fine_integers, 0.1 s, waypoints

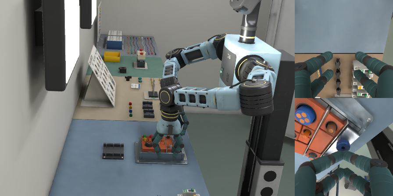R 288 -17 978, -25 33 -91, -80 -60 0, 0, tips 18 -6 126, 19 3 126, -19 4 129, -19 -5 130. L 385 292 1052, 0 0 -100, -100 1 0, 37, tips 19 27 131, 19 -26 131, -19 -27 131, -19 26 131. Base. Camera 566 1491 1722, -8 -93 -36, -100 6 6
28802,-1711,97764,-25964,12889,5645,0,1844,-621,12576,1857,346,12595,-1857,441,12947,-1857,-472,12969,38470,29194,105212,22099,-22263,-30,3689,1864,2659,13113,1857,-2650,13102,-1857,-2706,13130,-1857,2645,13076,0,0,0

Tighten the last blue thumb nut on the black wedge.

28702,-1559,97922,-26034,12858,5600,257,1844,-1121,13077,1857,868,13070,-1857,446,13125,-1857,-369,13066,38387,29331,105204,22102,-22254,12,3645,1863,2679,13116,1857,-2685,13108,-1857,-2696,13137,-1857,2487,13077,51,9,6
